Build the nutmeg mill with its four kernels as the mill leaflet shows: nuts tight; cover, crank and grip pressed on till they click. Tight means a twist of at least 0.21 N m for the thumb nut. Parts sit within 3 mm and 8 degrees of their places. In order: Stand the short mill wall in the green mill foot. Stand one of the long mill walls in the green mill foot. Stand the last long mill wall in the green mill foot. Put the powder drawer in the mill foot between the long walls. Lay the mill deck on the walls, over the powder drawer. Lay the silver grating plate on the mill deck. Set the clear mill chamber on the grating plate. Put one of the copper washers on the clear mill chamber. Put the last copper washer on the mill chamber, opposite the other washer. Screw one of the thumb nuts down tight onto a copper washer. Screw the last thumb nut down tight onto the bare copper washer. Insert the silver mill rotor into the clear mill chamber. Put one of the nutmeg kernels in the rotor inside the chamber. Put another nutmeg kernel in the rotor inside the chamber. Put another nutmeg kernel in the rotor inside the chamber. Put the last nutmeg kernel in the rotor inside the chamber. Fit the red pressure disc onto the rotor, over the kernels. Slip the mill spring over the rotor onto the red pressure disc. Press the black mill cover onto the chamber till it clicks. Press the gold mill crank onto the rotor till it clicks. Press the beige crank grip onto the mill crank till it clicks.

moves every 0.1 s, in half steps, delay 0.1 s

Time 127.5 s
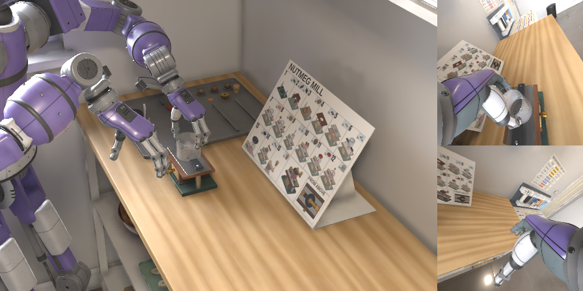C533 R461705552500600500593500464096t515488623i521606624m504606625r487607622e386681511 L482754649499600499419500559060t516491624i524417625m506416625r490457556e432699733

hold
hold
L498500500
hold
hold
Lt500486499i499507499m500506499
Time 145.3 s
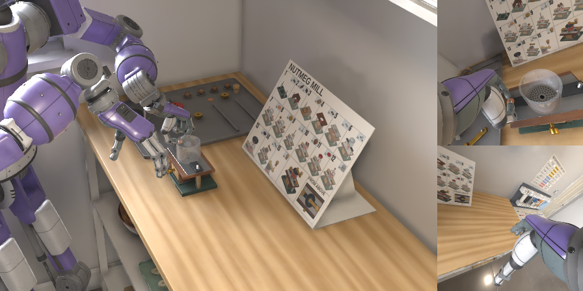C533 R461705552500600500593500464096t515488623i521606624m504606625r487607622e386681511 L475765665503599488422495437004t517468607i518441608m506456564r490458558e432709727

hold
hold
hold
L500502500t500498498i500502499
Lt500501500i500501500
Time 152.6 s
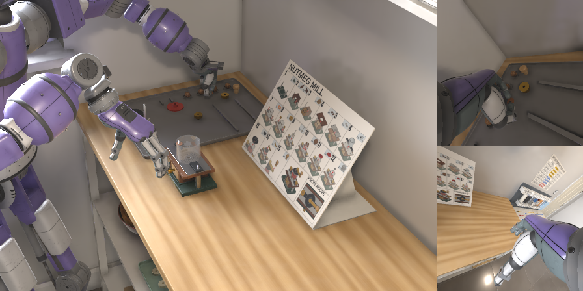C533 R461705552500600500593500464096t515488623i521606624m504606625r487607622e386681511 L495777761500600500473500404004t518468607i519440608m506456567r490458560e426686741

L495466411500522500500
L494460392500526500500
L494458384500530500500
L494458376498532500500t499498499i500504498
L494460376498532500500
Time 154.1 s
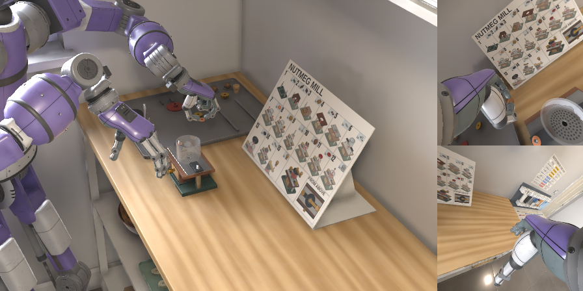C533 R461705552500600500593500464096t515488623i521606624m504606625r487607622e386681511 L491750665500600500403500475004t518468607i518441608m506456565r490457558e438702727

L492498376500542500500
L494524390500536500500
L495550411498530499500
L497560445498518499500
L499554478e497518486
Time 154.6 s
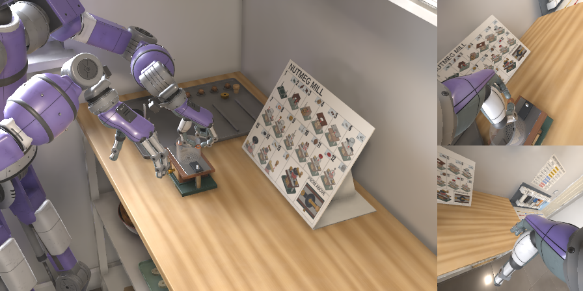C533 R461705552500600500593500464096t515488623i521606624m504606625r487607622e386681511 L489756635500600500401500510004t518468607i518441608m506456565r490457558e443715711

L500532498
hold
hold
hold
hold
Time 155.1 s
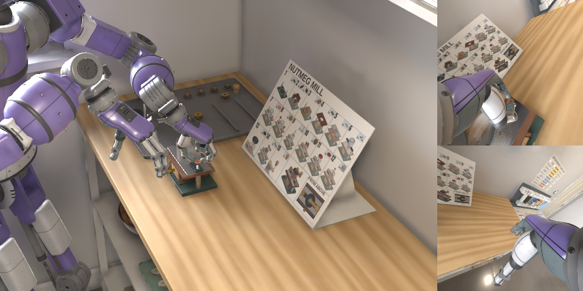C533 R461705552500600500593500464096t515488623i521606624m504606625r487607622e386681511 L489762634501600500401501511004t518468607i518441608m506456565r490457558e443716711

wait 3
L502502500500498502500
L502506500
L501510498
L500512500
L500512500
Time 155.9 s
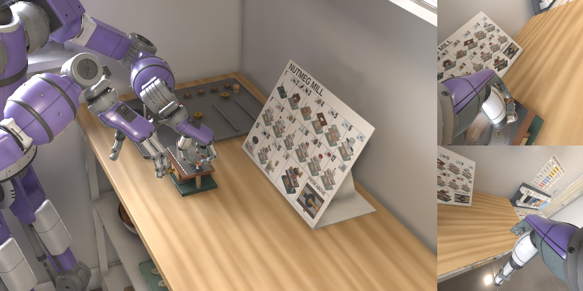C533 R461705552500600500593500464096t515488623i521606624m504606625r487607622e386681511 L489763634500600500400500510004t518468607i518441608m506456565r490457558e443716710

L500510500
L498510500
Lt500496498r500500499
hold
hold
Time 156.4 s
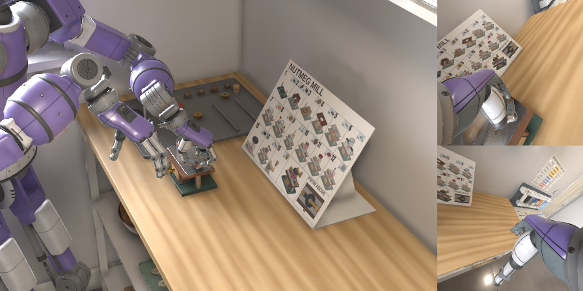C533 R461705552500600500593500464096t515488623i521606624m504606625r487607622e386681511 L489765634500600500400500510004t518467606i518441608m506456565r490457557e442717710

L500500500
L500502500
L500504500
L500508500
hold
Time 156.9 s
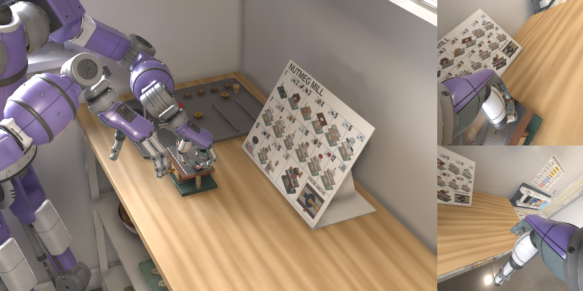C533 R461705552500600500593500464096t515488623i521606624m504606625r487607622e386681511 L489766634500600500400500510004t518467606i518441608m506456565r490457557e442717710

hold
hold
Lt500498499i500503499
L500502500t500501500i500501500
Li500499500
Lt500502500i500498500
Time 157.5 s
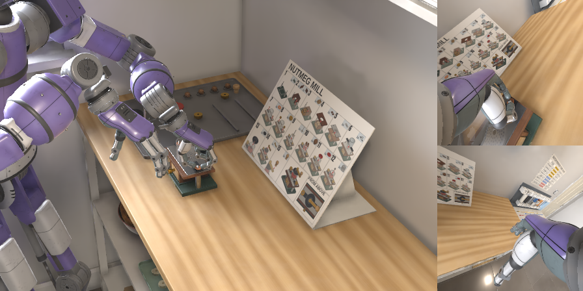C533 R461705552500600500593500464096t515488623i521606624m504606625r487607622e386681511 L489766634500600500400500510004t518467606i518441608m506456565r490457557e442717710

Lt500503500i500497499
Lt500505501i500494500m500500502r500501502
Lt499505501i499493500m500501505r500501505
Lt499503500i499495500m500500506r500501505
Lm500500506r500501505
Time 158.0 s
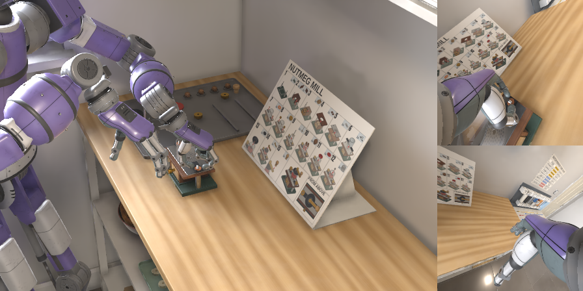C533 R461705552500600500593500464096t515488623i521606624m504606625r487607622e386681511 L489767634500600500400500510012t518473607i518435608m506456567r490458559e442717710

L500498500m500500504r500501504
L500484500r500501503
L500468500m500500501
L500464500r500500501
L500472500m500500501
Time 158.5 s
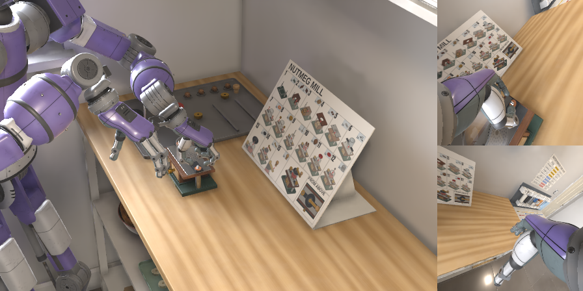C533 R461705552500600500593500464096t515488623i521606624m504606625r487607622e386681511 L489762634500600500400500510014t517474607i517433608m506457573r490460565e443716710

L502482500
hold
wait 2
Lt500500501i500499502m500500501
Lt501506508i500491510m499499511
Lt502520517i501477517m498485535
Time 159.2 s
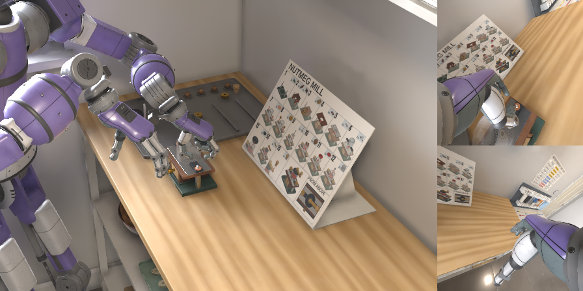C533 R461705552500600500593500464096t515488623i521606624m504606625r487607622e386681511 L489759634500600500400500510015t517474608i517431610m506457575r490460566e444715710

Lt501531515i504468513m499463546
Lt498530507i506477505m501443535
Lt498517500i505490500m502454515
Lt497508499i503495499m501473502
hold
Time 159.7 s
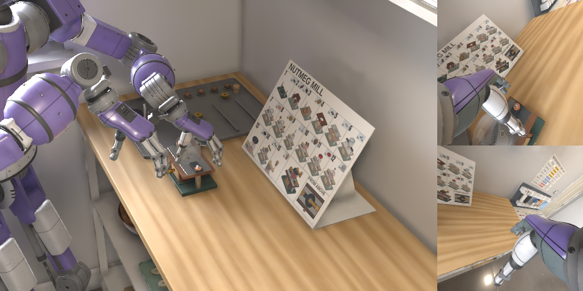C533 R461705552500600500593500464096t515488623i521606624m504606625r487607622e386681511 L489759634500600500400500510096t517510624i523397625m506400626r490460566e444715710

hold
hold
L499472502
L498444511500498500500t500492501i500506501m500502499
L499436539500484500500t500487502i500511501m500508500
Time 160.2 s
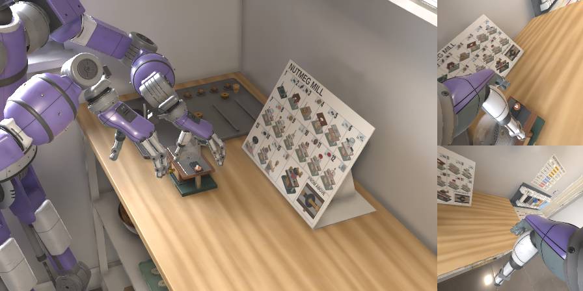C533 R461705552500600500593500464096t515488623i521606624m504606625r487607622e386681511 L489755635500600500400500510096t515512623i524395624m506394626r490460566e445713711

L497448571500470500500t500484501i500514501m500512500e494464543
L495468598500458500500t500487500i500512500m500513500
L495486613500452500500t500489500i500511500m500512500
L494496619500450502500t500488500i500511500m500512500
L494498617500452502500t500487500i500511500m500512500
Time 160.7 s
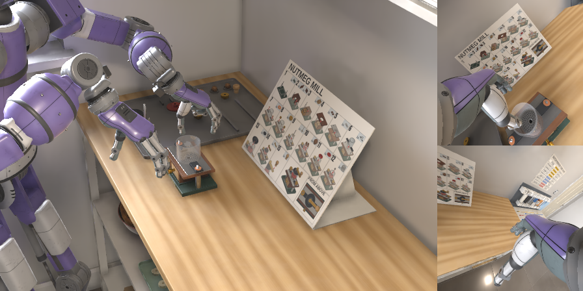C533 R461705552500600500593500464096t515488623i521606624m504606625r487607622e386681511 L488745658500600499403500476062t515491624i523415626m506412625r490460566e438703726

L493504615502450500500t500495500i500510500m500512500
L494510617502450500500t500498500i500505500m500505500e465434552
L492516619502450501500t500498500i500504500m500505500
L494522617500452502500t500497500i500502500
L495530614500454500500i500503500
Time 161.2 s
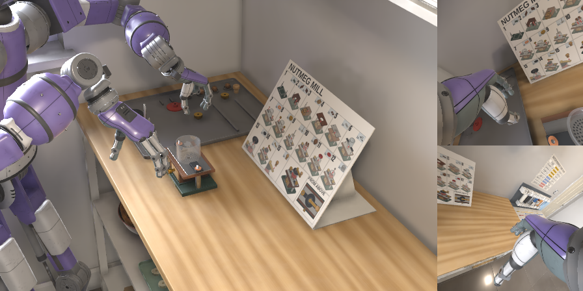C533 R461705552500600500593500464096t515488623i521606624m504606625r487607622e386681511 L486747686500600500421500438042t515482625i523426626m506424625r490460566e430689737

L495532614502454500500i501500500
L495536613502454501500i500499500
L494538609500454502500i500499500
L492542603500454500500
L495544590502460500500
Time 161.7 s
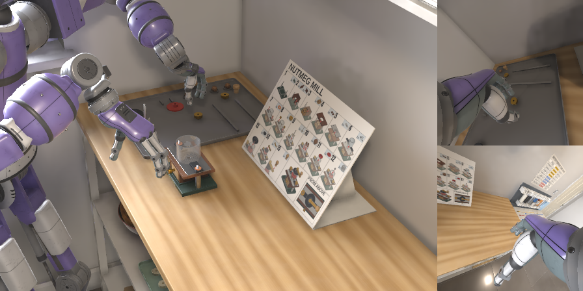C533 R461705552500600500593500464096t515488623i521606624m504606625r487607622e386681511 L484757717499600499455499411038t515480625i524427626m506427625r490460566e425675743

L496548561502476500500
L498544527
L498526507
L500508500
L500500498500500500500
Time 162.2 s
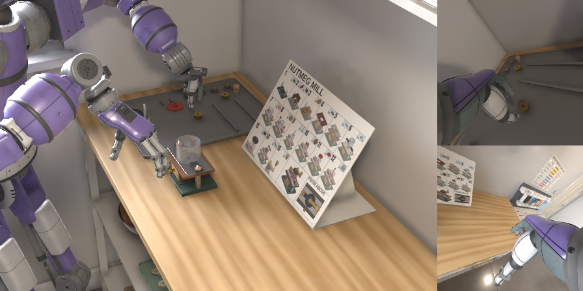C533 R461705552500600500593500464096t515488623i521606624m504606625r487607622e386681511 L483767731500600500472500404038t515480625i524427626m506427625r490460566e425678742

hold
hold
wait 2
L510522498
L518542498500498500500
L516542498
